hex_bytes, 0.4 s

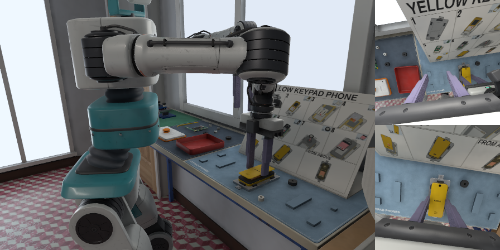R 206 362 737, -4 100 -2, 54 0 -84, 49. L 199 203 922, 0 100 0, 54 0 -84, 60. Base. Camera 1187, -1 28 96, 100 3 0

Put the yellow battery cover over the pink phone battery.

7FE800859800800800A34800800800800800800883800800800
